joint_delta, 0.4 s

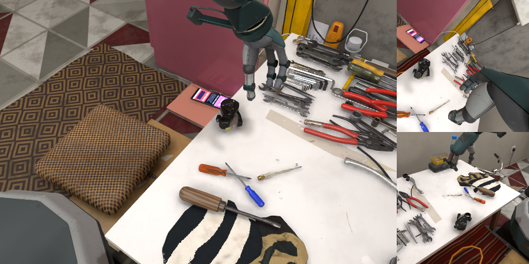R joints 36 57 88 7 -32, 562 -365 624, -24 -22 -95, 96 -17 -20, 55, tips 15 11 124, 21 80 125, 4 83 125. Torso joints 477. Camera 80 -556 1086, 53 37 -76, 58 -82 0

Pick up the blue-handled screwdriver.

R519506452615219471t500517500i500487500m500485500
